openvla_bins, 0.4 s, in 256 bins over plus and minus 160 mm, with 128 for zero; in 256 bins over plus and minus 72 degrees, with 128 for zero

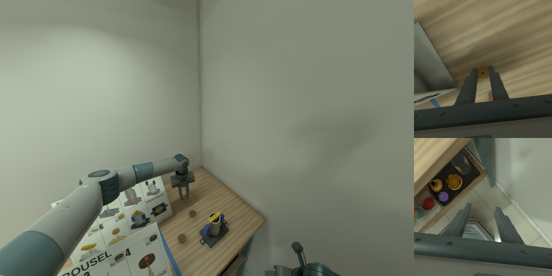R 279 569 563, -14 67 73, 96 26 -5, 56. L -137 355 836, 0 89 46, 93 -17 34, 26. Base. Camera 1545, 0 -89 -45

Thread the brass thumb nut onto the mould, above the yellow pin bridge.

128 128 128 128 128 128 111 171 98 64 128 118 123 1 128 128 128
